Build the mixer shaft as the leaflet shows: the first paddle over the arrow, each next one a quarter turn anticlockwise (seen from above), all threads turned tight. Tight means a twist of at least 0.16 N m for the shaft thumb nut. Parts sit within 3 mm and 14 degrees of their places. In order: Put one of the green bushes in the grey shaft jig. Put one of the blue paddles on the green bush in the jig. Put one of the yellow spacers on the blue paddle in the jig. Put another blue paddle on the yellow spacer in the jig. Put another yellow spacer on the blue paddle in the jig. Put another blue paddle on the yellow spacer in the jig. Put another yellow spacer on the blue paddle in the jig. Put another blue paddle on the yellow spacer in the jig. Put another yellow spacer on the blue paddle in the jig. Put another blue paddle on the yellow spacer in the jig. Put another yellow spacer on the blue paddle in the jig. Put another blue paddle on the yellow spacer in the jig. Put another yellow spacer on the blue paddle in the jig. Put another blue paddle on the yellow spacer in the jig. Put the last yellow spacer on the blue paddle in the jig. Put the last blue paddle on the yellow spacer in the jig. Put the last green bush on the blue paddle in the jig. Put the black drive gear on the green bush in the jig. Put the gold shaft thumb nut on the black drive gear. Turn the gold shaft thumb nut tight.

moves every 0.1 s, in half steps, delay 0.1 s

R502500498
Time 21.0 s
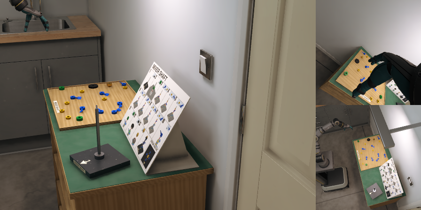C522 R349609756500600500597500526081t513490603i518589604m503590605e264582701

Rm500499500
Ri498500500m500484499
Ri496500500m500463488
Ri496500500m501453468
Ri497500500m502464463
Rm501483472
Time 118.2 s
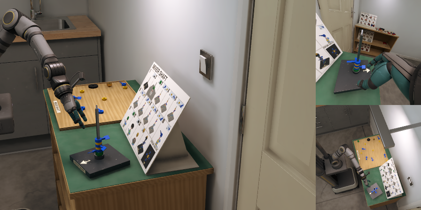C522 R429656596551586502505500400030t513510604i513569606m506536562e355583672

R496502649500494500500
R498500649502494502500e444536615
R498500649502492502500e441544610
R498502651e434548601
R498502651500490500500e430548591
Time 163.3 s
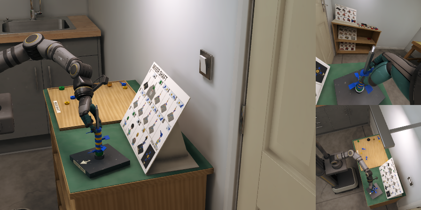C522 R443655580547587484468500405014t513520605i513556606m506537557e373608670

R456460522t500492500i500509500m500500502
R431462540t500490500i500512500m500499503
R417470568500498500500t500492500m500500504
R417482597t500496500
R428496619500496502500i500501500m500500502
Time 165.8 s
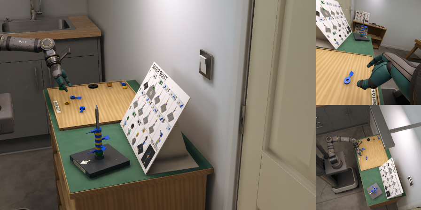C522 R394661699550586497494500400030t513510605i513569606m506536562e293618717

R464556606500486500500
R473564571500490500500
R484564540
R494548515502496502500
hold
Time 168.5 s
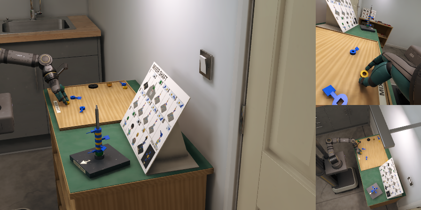C522 R388683711550587501502500400015t513518605i513556606m506536562e288628717

Rt500506499i501491499
Rt500506500i501490499
Rt500504499i501493498
R502502500t500506498i501491496m500500498
R502496500m500500497
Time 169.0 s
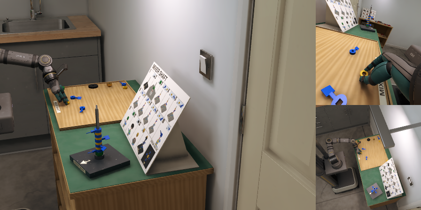C522 R388684711550587501502500400009t513522605i513551607m506536562e288628717

R505476497i501493497
R508452489i501495498m500500497
R516434464500502500500t501506499
R524430437500504500500
R536432408500508500500
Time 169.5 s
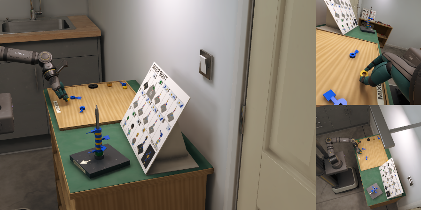C522 R389678709550587501502500400009t513521604i513550606m506536558e288625717

R543434389500508500500t500506499
R549436378500508500500
R549436374500508500500
R550436372498510500500
R548436372498510498500
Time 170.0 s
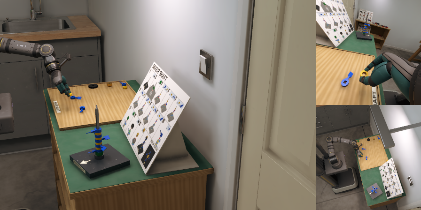C522 R397665688549587499497500400010t513521605i513550606m506536557e294616718

R548436372498510498500
R548438372500508498500
R550436372500508500500t501507499i501494498m500501499
R550436372500508500500
R550436372498508500500
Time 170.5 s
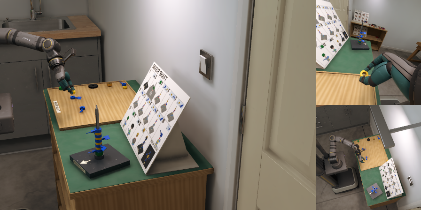C522 R406652663550587496491500400010t513521605i513550606m506536557e310606717

R550438372498508500500m500500499
R550440372498508500500
R550444370500510498500
R550448368500510498500
R550452366500510498500
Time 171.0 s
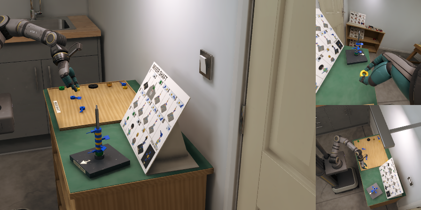C522 R416640637549587493485500401010t513521605i513550606m506537556e329596710

R553458364498508498500
R553462364498508498500
R553468364498508500500
R553472362500508500500
R553480362500508500500e586510396
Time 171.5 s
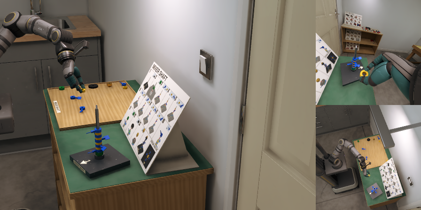C522 R427631610549587489479500402010t513521605i513550606m506537556e349590694

R550484366500508498500
R544492383500506498500
R536496406500506498500
R525498441
hold
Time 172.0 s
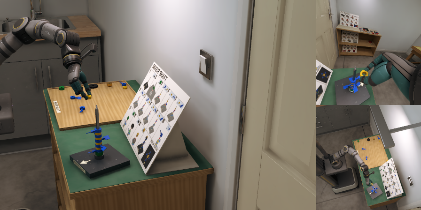C522 R436628585548587487474500403010t513521605i513550606m506537556e364593673

R505500491
Rt501506499i501495499
Rm500500501
hold
hold
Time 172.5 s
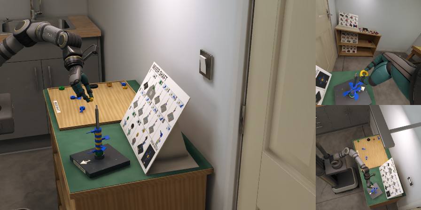C522 R437628581548587487473500404010t513521605i514551606m506537556e366594670

hold
R500500502
hold
R500500502
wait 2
R517504494
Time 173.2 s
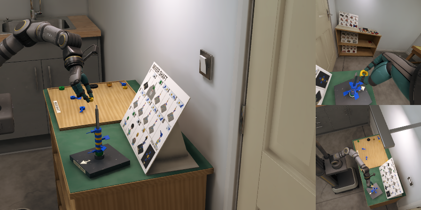C522 R437628581548587487473500404010t513522605i514551606m506537557e365594670

R530508488
R534518487
R528526490
R517532494
R509536497
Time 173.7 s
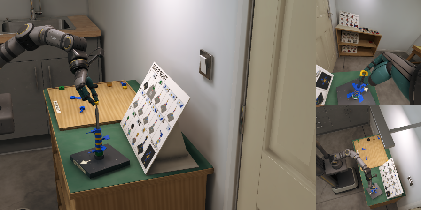C522 R442631580548587487473500404010t513522605i514551606m506537557e368597667

R502546498
R500558500
R500576500
R500586500
R500582500
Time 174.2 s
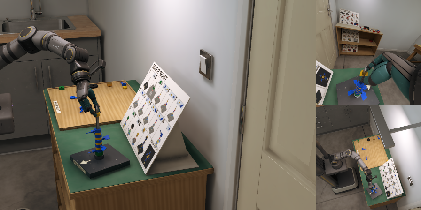C522 R443642579548587487473500404010t513522605i514551606m506537557e370600668

R500566500
R500540500
R500520500
hold
hold
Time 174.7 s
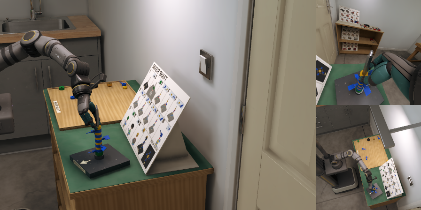C522 R443653579548587487473500404010t513522605i514551606m506537557e372604669

hold
Rt500504499i500495499
R500498500t500501500i500498500
R500496500t500499500i500501500
R498492502t500499500i500501500
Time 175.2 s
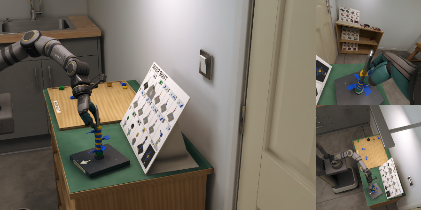C522 R443653579548587487473500404010t513521605i513551607m506537557e372604669

R493482503t500498500i500502500
R483470506500502500500t500497500i500503500
R461464516500506500500t500495500i500507499m500500501
R439464529500508500500t500490500i500513499m500500502
R429474556500512500500t500487500i500516499e458474577
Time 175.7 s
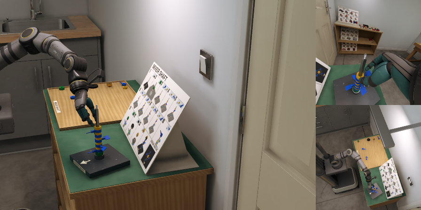C522 R439648581548586486472500404017t513517605i513556606m506537557e370602670

R430484578500514500500t500491500i500511500m499500504e454486592
R446500605500514500500t500497500e454508604
R461510624500514502500t500501500
R474520634500514502500
R481522639500516502500m500500501
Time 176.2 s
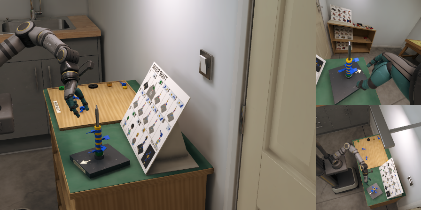C522 R428647599547586482463500407033t513508605i513570606m505537561e361599688

R481524639500516500500
R483524641500516500500
R483524641500514500500
R483526641500514502500
R483526639502514502500
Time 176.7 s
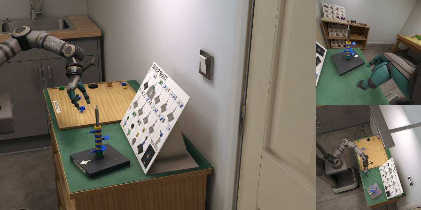C522 R424651627545586477454500411032t513509605i513570606m505537562e350608706

R483526639502516502500
R483524639502516500500
R483524641500516500500
R483524641500514500500
R481526639500514502500
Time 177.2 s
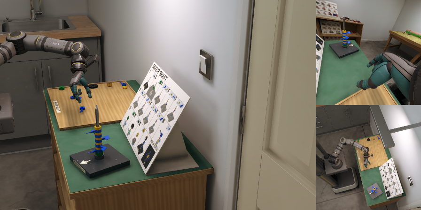C522 R420656655542586472445500416032t513509605i513570606m505537562e340615715

R481526639502514502500e480532515
R484526637502514502500
R484528637502514500500
R482530635500514500500
R481542625500514500500
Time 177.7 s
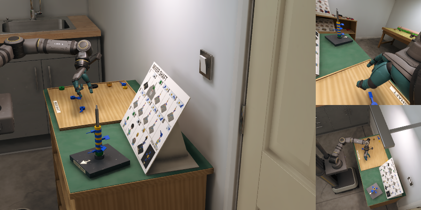C522 R417661682539586468437500422032t513509605i513570606m505537562e335621718

R480554606502512502500
R483562572502508502500
R486562540
R491546517502502500500
R495526505
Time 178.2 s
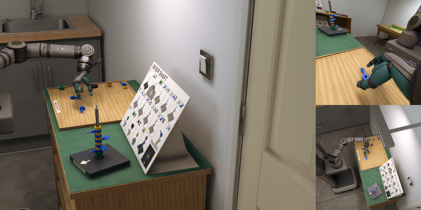C522 R413672700537586466432499426032t513509605i513570606m505537562e336626718

hold
hold
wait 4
R501498496
hold
R501498496
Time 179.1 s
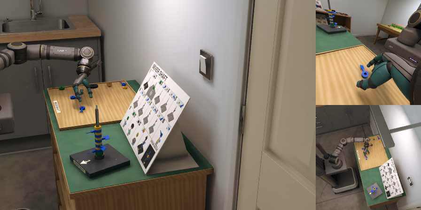C522 R412674700537587466432500427032t513509605i513570606m505537562e336628719

hold
hold
R492510489t499504500i499496500
R485522482
R477536476
R479542479t500504499i500494499e476520509
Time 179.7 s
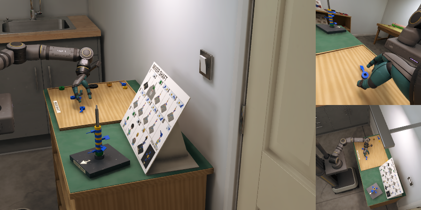C522 R411675699537587466432500427028t513511605i513567606m505537562e334628719

R484544483i500493499e487522506
R491540491t500504500e493524505
R497528495500502500500t500504500i500495500
Rt500504500i500496500
Rt500504500i500496500
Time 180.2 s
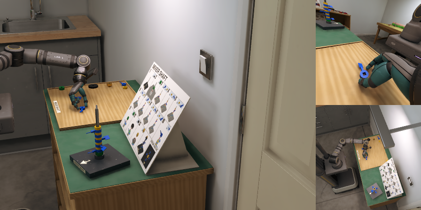C522 R408683696537587466432500427020t513516604i513560605m505537562e331632720

Rt500504500i500496500
Rt499505500i500496500
Rt499505500i500496500
Rt499505500i500495500
Rt499506500i500495500
R502500498t499504499i500497499
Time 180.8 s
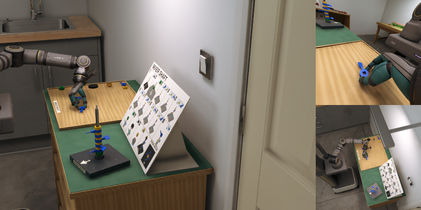C522 R408684696537587466432500427013t514520605i513554606m505537562e331632720

R503494496t500506498i501495498m500500497
R503476494
R504452486500498500500t500507499i501493499
R509434467500494500500i501494499m500500497
R515428442500490500500
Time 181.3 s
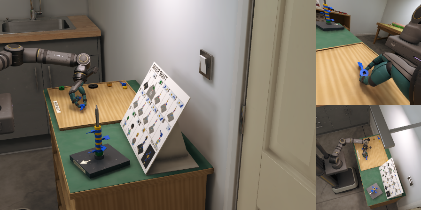C522 R409680695537587466432500427011t513521605i513554606m505537559e331631720

R521428412500486500500
R524430392500484500500
R528430381500482500500e505466495
R529430377498480500500
R529430375498480500500
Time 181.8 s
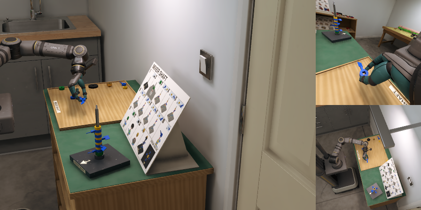C522 R413665677540587471440501420011t513521605i513554606m505537557e330623720

R529430375498480500500
R531430375500480500500i500493498
R531432375500480500500t501508498m500500499
R529432375498480500500
R529432375498480500500i501493498
